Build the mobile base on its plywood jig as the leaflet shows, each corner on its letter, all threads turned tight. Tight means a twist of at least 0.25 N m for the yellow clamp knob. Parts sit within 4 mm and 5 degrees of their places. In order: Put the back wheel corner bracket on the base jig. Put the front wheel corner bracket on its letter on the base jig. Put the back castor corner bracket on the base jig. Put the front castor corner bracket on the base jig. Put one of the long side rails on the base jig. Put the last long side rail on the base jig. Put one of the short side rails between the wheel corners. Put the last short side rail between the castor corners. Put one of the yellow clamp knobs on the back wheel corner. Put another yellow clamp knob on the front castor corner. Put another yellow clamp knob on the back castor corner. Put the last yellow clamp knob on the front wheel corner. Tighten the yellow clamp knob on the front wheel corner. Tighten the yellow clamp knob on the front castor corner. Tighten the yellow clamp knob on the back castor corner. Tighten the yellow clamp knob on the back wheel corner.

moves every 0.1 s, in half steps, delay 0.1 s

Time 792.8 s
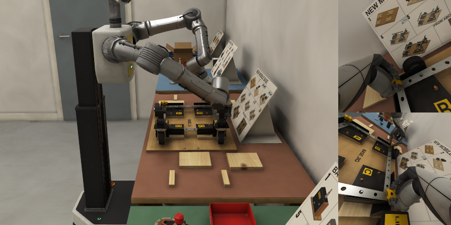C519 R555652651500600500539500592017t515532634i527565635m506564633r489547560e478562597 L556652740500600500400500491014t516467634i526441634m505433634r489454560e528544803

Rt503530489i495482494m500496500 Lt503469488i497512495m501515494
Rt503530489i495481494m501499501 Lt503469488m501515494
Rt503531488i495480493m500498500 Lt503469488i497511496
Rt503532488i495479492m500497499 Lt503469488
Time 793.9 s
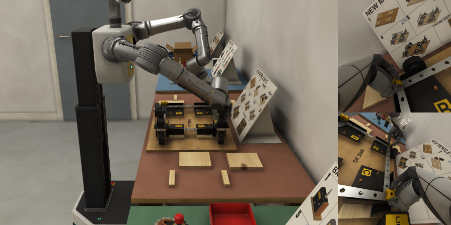C519 R555652651501600500541499591017t515529634i528566637m505557631r489547560e477562596 L556652739500600500400500491013t516467634i526442634m505433635r489454560e528544804

Rt500498500i500504499m500506501 Lt503469488
Rt499495500i500510499m501513502r500498503 Lt503469488
Rt499491500i498513499m501518503r500497507 Lt503469488
Rt498488500i497513499m502523504r500497507 Lt503469488
Rt498487500i498509500m502527504r500499507 Lt503469488
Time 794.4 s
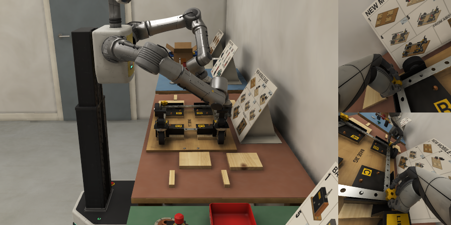C519 R555652650500600500541500591029t514525634i527577635m506563631r489544565e477562596 L556652739500600500400500492013t516467634i526442634m505433635r489454560e528544804

Rt498486500i499505500m503532503 Lt503469488
Rt498490499m501511500r500500503 Lt503469488
Rm499497500 L502500514502502499500t503469488m501516493
R498498501500494500500m499491500 Lt503469488
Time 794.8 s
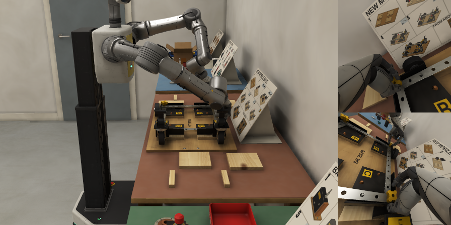C519 R554652652500600500541500591057t513516634i526584635m508593635r489544570e477562597 L556652739500600499400500492013t516467634i526442634m505433635r489454560e528544804

R496498499498462501500m499493501r500500501 Lt503469488
R496496499500428500500 Lt503469488
R499496496500408500500t499493500 Lt503469488m500516493
R501498496500402500500 Lt503469488
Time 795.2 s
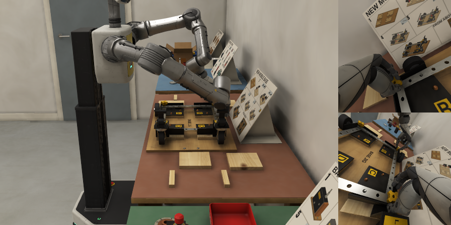C519 R553652652500600499510501600051t513517633i526584635m507584636r489544571e484566600 L556652740501600500400501492013t516467634i526441635m506433635r489454560e528544803

R498500494501402502500 Lt503469488
R497500497501402502500t498491500 Lt503469488
R497498497501402502500 Lt503469488
R498496501499402502500e569504569 Lt503469488
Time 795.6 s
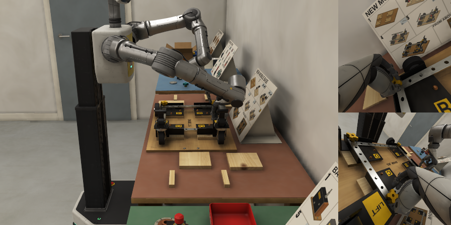C519 R553652651501600500452501588055t512513634i526584635m507584636r489544571e494569608 L556652739500600500400500492013t516467634i526442634m505433635r489454560e528544803

R497496503499402502500t501504500 Lt503469488i498508497
R497496503499402502500t501508500 Lt503469488
R496496501496402501500t501508500 Lt503469488
R498496501496410501500 Lt503469488i497510496m501516493
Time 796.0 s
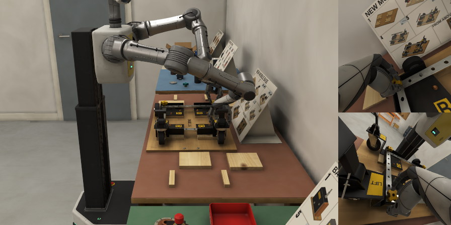C519 R553652651501600501407500537055t512513634i526584635m507584636r489544571e505569619 L556652739500600500400500493012t516467634i526443634m505433635r489454560e528544803

R499496502498440501500 Lt503469488
Lt503469488m501517493
Lt503468488
R499498502498500501500 Lt503468488
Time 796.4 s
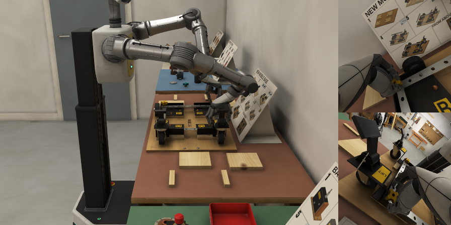C519 R553652650501600500400501494051t513517634i526584635m507584636r489544571e510566624 L556652739500600500400500493012t516466634i526443634m505433635r489454560e528544803

Rt500501500i500498500m500498499 Lt503468488
R497496505t501504500i500495500m500494499 Lt503468488
R497496505m500495500 Lt503468488
Rt501504500i500495500m500496500 Lt503468487
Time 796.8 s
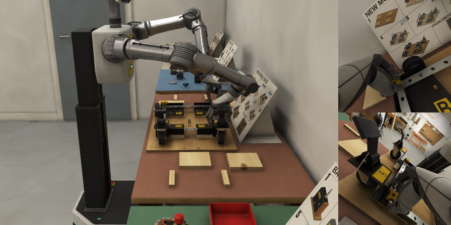C519 R553652650500600500400500494048t513518634i526582635m507582635r489544571e510566625 L556652739500600500400500493012t516466635i526443634m505433635r489454560e528544803

Rt501504500i500495500m500496500 Lt503468487i497511496
Ri500495500m500495500 Lt503468487
Rt500503500i500495500 Lt503468487i497511495
Rt500503500i500495500m500496500 Lt503468487m501518493
